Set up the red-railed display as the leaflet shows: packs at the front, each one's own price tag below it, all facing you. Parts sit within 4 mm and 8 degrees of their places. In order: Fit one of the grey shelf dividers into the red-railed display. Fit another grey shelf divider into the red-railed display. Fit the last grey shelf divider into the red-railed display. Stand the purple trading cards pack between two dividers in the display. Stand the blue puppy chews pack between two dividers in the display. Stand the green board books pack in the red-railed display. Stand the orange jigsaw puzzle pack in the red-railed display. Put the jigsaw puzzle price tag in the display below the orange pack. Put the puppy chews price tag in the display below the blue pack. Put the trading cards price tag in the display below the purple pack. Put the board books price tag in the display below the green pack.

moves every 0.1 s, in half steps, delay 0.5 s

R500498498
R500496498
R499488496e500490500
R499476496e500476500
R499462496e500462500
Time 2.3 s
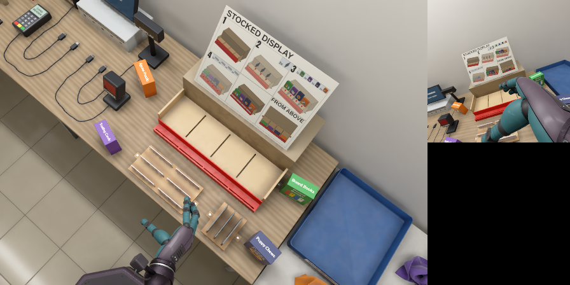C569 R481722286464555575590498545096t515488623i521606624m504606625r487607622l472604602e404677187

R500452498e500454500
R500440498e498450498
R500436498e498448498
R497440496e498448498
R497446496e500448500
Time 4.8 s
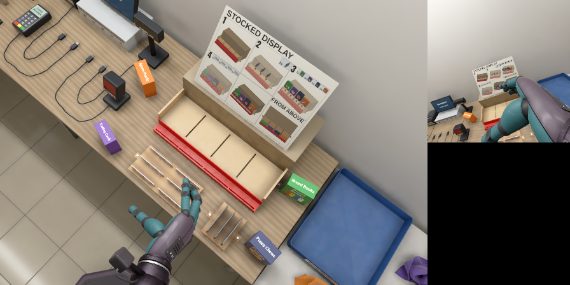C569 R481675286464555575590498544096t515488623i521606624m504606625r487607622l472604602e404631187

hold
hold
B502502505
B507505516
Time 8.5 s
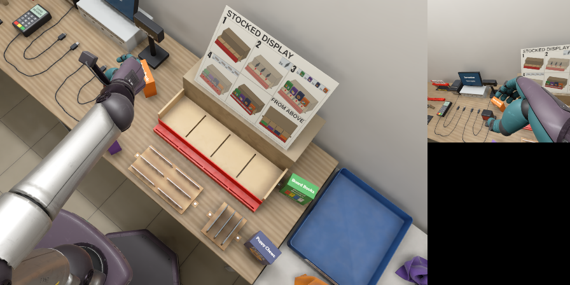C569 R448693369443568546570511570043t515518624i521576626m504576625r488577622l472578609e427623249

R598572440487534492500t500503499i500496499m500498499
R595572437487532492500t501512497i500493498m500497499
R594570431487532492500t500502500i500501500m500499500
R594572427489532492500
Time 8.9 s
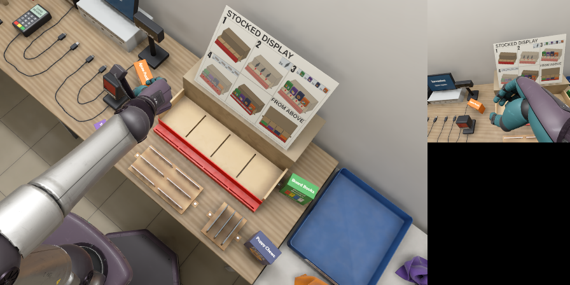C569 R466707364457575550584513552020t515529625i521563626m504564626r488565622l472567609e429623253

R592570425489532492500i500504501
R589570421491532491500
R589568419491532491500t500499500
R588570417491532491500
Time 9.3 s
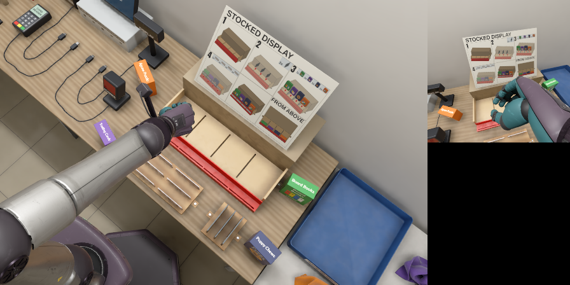C569 R484720354471581551593513533008t516536623i521557624m504561625r488562622l472564609e432623258

R586568416493530491500
R581568412493530491500
R579568409495532491500
R575568407496532490500
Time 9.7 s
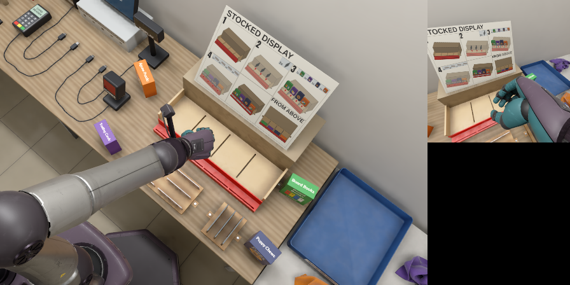C569 R500732342484585550598510514013t515533624i521561625m504561625r488562622l472564609e436624265

R568570404501532492500
R562572401503534491500
R553576397507536491500
R544580396511538490500
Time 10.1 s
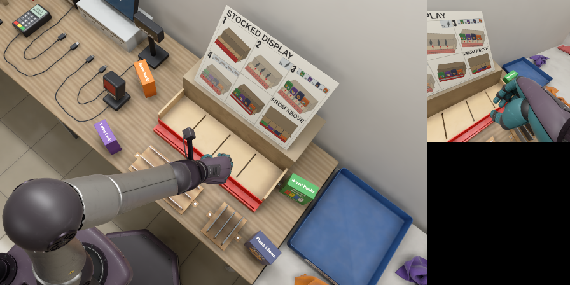C569 R515744327497588547600505496014t515532624i521561626m504561625r488562622l472564609e446627270

R533590402517538489500
R522600407521540489500
R510612422522538488500
R502620435522534488500
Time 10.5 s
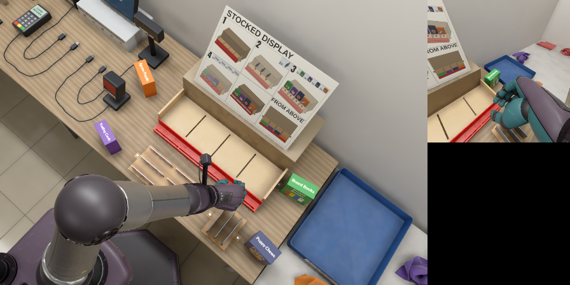C569 R527756311511588547597500477014t515532624i521561626m504561625r488562622l472564609e460632273

R498624450522530488500
R494622462519524491500
R494606473515518492500
R493582481511514494500
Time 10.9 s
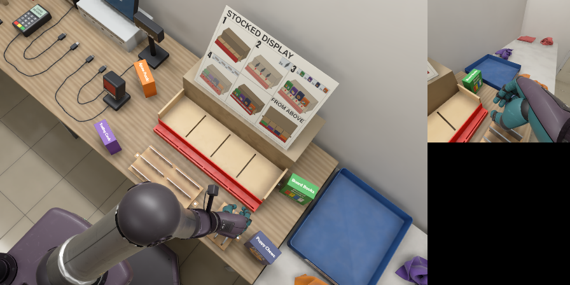C569 R534772295527582550589498455014t515532624i521561626m504561625r488562622l472564609e480643273

R494550489
hold
hold
hold
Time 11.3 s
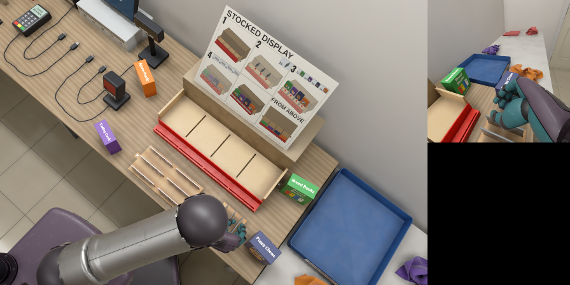C569 R534793287541573554580500440014t515532624i521561626m504561625r488562622l472564609e501668274

hold
hold
hold
R498496500
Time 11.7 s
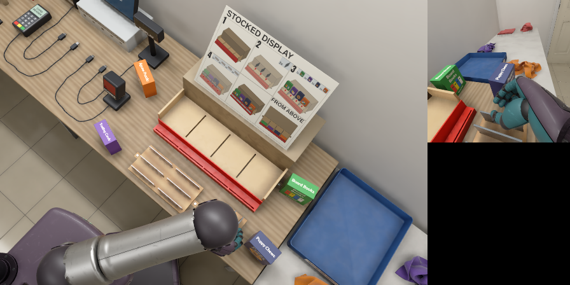C569 R534801285545570555577500437014t515532624i521561626m504561625r488562622l472564609e508682274

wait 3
R498522498
R498546498
R498564498
R500564498500498498500
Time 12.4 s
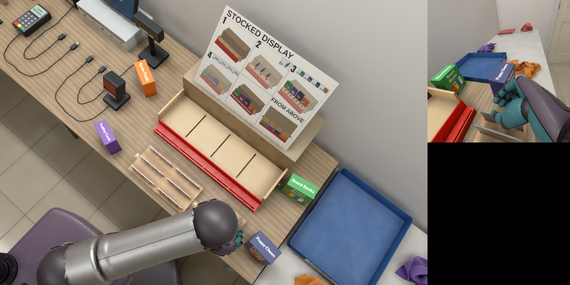C569 R534801285545571555577500437014t515532624i521561626m504561625r488562622l472564609e508682274

R500556498
R499544496
R498528498
hold
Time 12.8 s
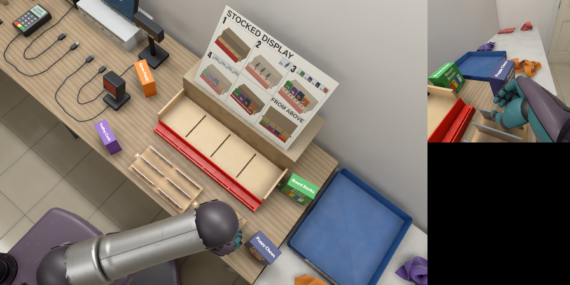C569 R534806285545571555577500437014t515532624i521561626m504561625r488562622l472564609e509686274

hold
hold
hold
Rt500504500i500495500m500495500r500494500l500495500
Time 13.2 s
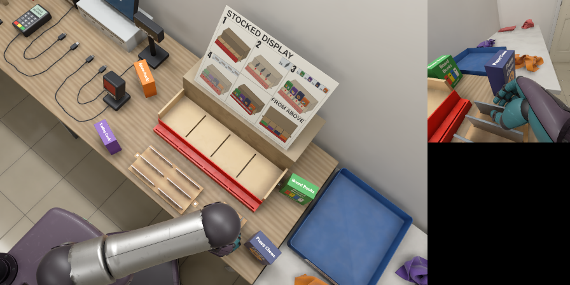C569 R534815285545570555578500437014t515532624i521561626m504561625r488562622l472564609e511697275

hold
Rt500504500i500494500m500495500r500494500l500495500
Rt500504500i500494500m500495500r500494500l500495500
Rt500504500i500494500m500495500r500494500l500495500
Rt500502500m500495499l500495500
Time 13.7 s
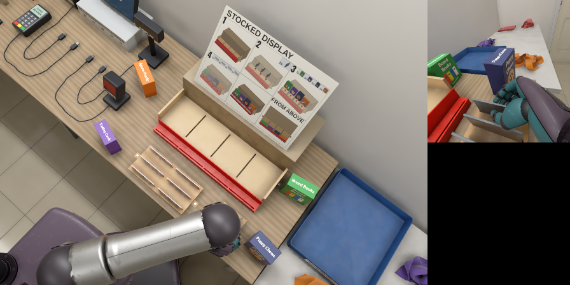C569 R534816285545570555578500437014t515532624i521561626m504561625r488562622l472564609e512699275

Rt500504498i500498498m500500499r500498499l500494500
Rt501510497i500497498m500500499r500497499
Rt501513495i499496498m500499499
Rm500498499l501498499
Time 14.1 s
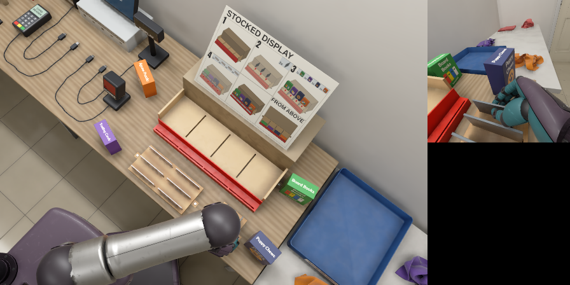C569 R534816285545570555578500437002t515537624i521554626m504554626r487554622l472557609e512699275

R498488498t501512496i499494498m500497499r501496498
R498468498
R496442503
R495420507r501497499
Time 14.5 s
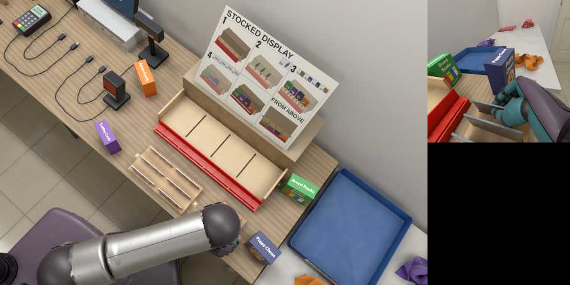C569 R534816285545570555578499437001t515537624i521553625m504554625r487553623l471552610e512699275

R491410520i500493497
R485408535
R475422561502500498500
R465444588501498496500
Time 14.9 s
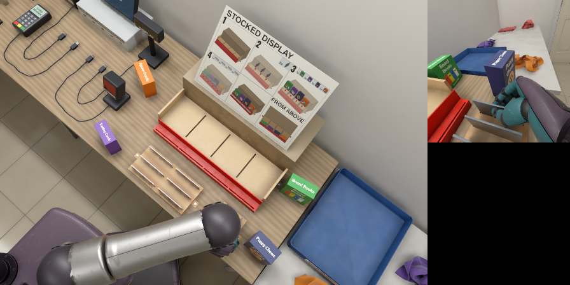C569 R534813285545570555578499438000t515538624i521553626m504553625r487552622l472551609e511697275

R458468610
R454484623501498496500
R451492625501498496500
R449496627501498494500
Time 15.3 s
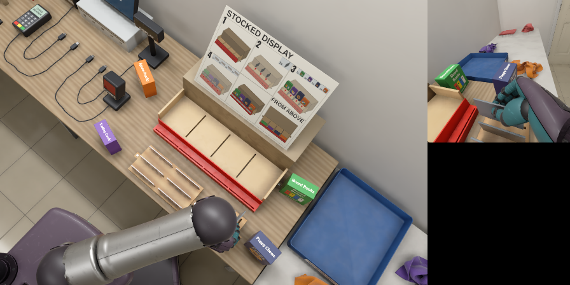C569 R532798289545570555578499437000t516539624i521554626m504553625r488551622l472550609e507682276

R449500627501498494500
R451500627501498494500
R451502627501498496500
R451500627503496495500
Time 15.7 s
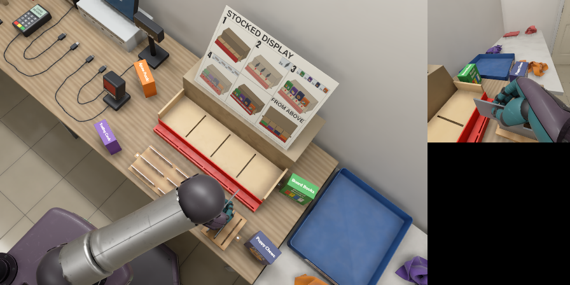C569 R526793308546569556578498438000t516539624i521554626m504553625r488551622l472550609e501676285

R451502627
R451500627501496496500
R453502627501498496500
R453502625501498494500
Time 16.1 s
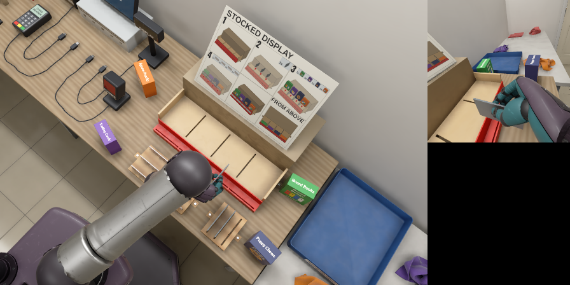C569 R518793330548567557579495439000t516539624i521554626m504553625r488551622l472550609e495679299

R452504623
R454506621501498496500
R458508608501498496500
R467512586e465550536
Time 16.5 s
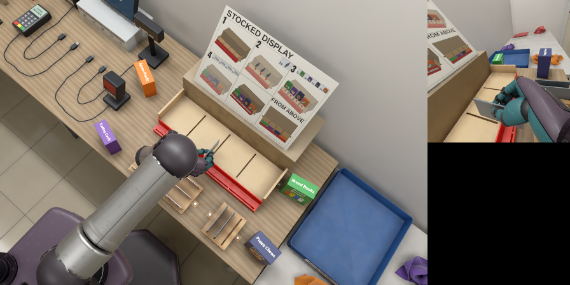C569 R510793353548566558580494440000t516539624i521554626m504553625r488551622l472550609e487683310

R478510556502498498500
R490506526
R497500507t499511496
hold
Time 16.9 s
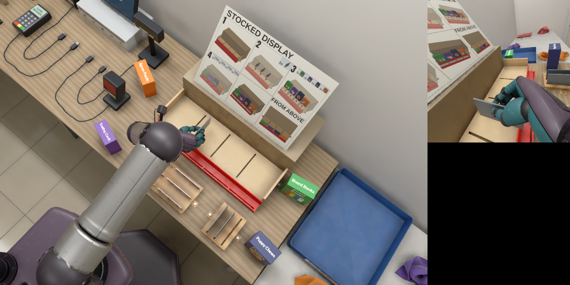C569 R502794374550564559580492441000t516539624i521554626m504553625r488551622l472550609e479690320

hold
hold
hold
R501498496
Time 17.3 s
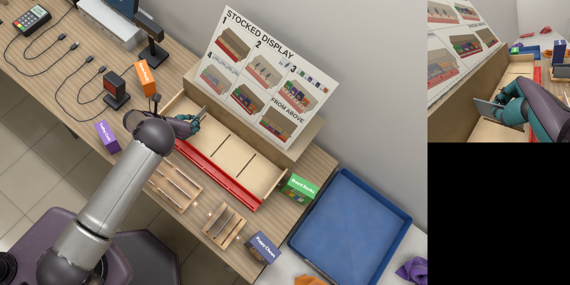C569 R498796384550563559580491441000t516539624i521554626m504553625r488551622l472550609e474696325

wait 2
R503504495500502498500
R505512495499506496500
R503516495
R501516496
R499514496
R502510498
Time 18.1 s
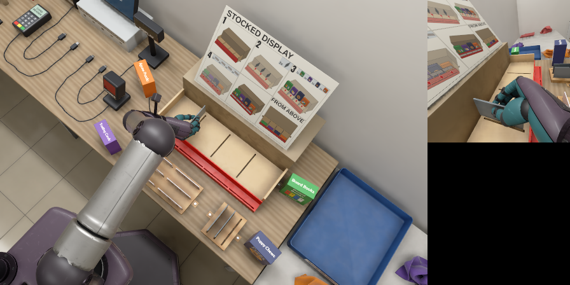C569 R498796384550563560581491441000t515539624i521554626m504553625r488551622l472550609e474696325

R500508500
R502504502
R504502501
R506502501
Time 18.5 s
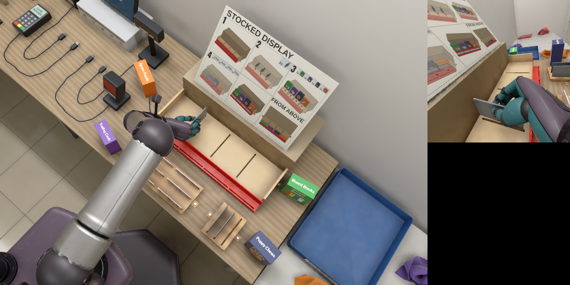C569 R499799384553562558579489439000t515539624i521554626m504553625r488551622l472550609e473700326

R504502497
R499504496498500502500
R497506494497500505500
R497508494493500507500
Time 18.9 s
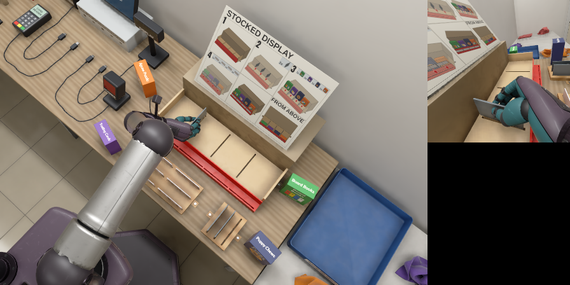C569 R499800384553562558579490439000t515539624i521554626m504553625r488551622l472550609e473701326

R499510496491500507500
R502510500491500507500
R504512501491500507500
R504512501493500505500
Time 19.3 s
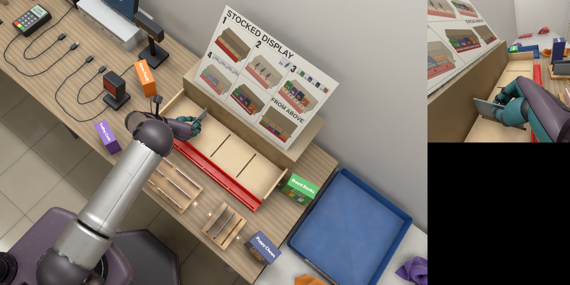C569 R499801384552563558579490440000t515539624i521554626m504553625r488551622l472550609e473702326

R502508502
R502504500
hold
hold
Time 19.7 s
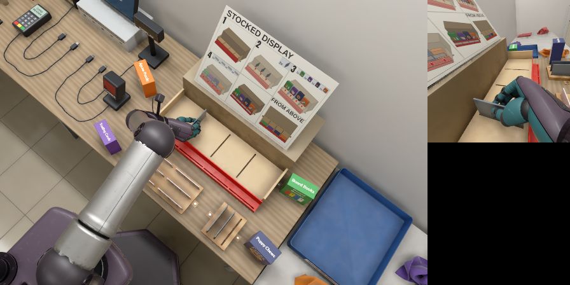C569 R499803384550568554579490440000t515539624i521554626m504553625r488551622l472550609e473702326

hold
hold
Rt500505499i500496499m500499500r500499500
Rt500499500i500499500m500499500r500500501
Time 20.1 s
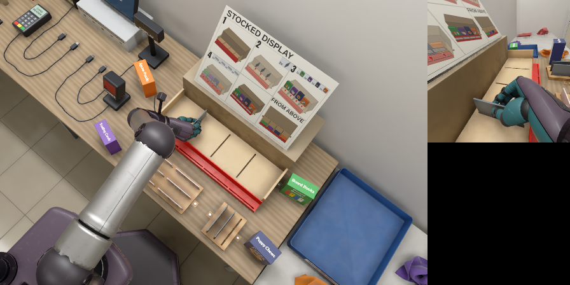C569 R500805385548570552580490440000t515539624i521554626m504553625r488551622l472550609e474703326

Rt500498500i500502500m500502500r500502500l500502500
Rt500497500i500504500m500504500r500505500l500504500
Rr500504499
Ri500503500m500503500r500503500l500503500
Rt499500500m500502500r500505500l499506500
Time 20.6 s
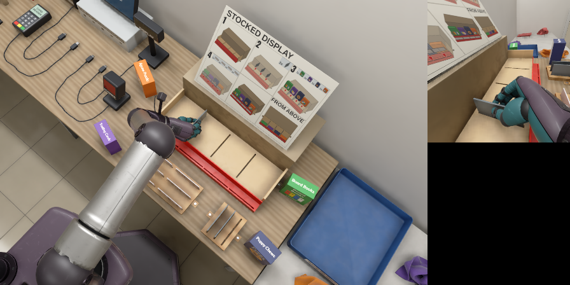C569 R500805385548570552580490440000t516538624i522554626m504553625r488551622l472550609e474703326

Rm500502500r500504500l499507500
R500488498t500498500i500503500m500504500r500506500l500508500
R500474498t500497500
R499454496r500502500
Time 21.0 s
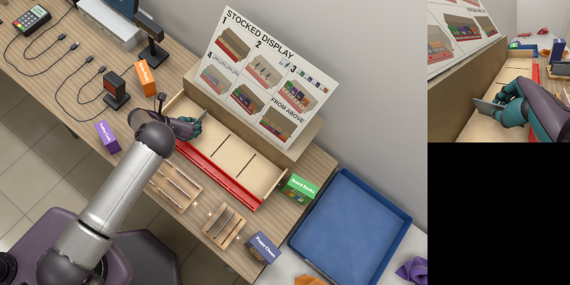C569 R500805385548570552580490440007t516535624i522558626m504556625r488555622l473554609e474703326

R501440496
R504438487
R508448474
R515466451500500502500
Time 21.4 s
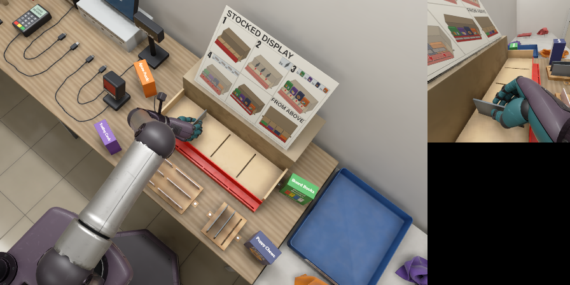C569 R500804385548570552580490440011t515534624i521560626m504560625r488561622l472562609e474703326

R522484424
R532498396503502504500
R536504379
R538508371503502504500
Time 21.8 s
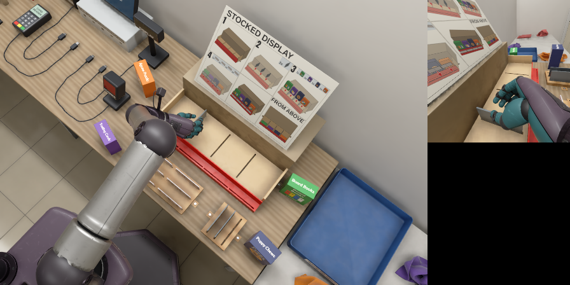C569 R500795384548570553580490440014t515532624i521561626m504561625r488562622l473563609e475696324

R538510369503502504500
R540510368e548482446
R540510366503502504500
R540510366503502504500
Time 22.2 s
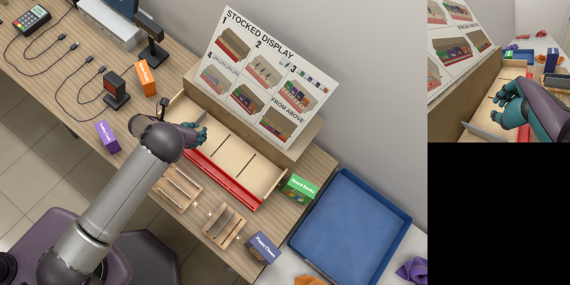C569 R504793371547570553579492440014t515532624i521561626m504561625r488562622l473563609e479688319

R538512367503502504500
R538512369
R538512369502502502500
R538510369503502504500
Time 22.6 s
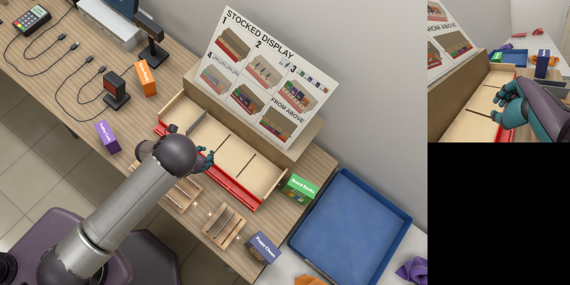C569 R510794349547570554579494439014t515532624i521561626m504561625r488562622l472563609e487683310

R538512367503504504500
R538512371
R537516375503502504500
R530522392
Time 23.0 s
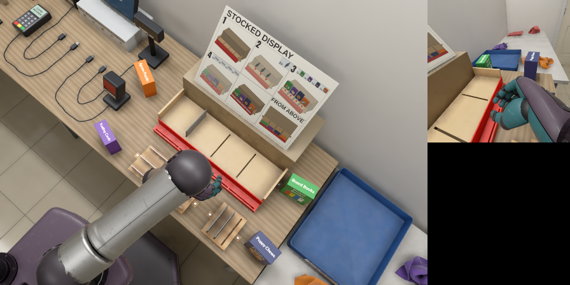C569 R517796327546571554579496439014t515532624i521561626m504561625r488562622l472563609e495681300

R522532418
R512544448
R506550475500502500500
R502552490
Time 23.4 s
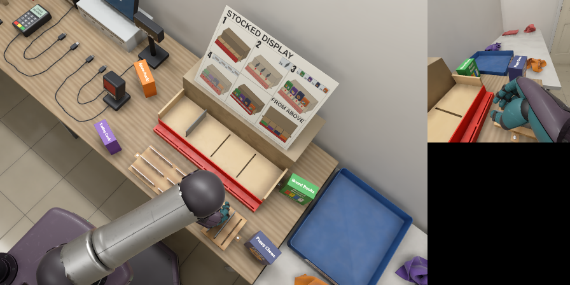C569 R524799304545570555578498437014t515532624i521561626m504561625r488562622l472563609e502681289

R499548496
R498542498
R498538498
R498530498
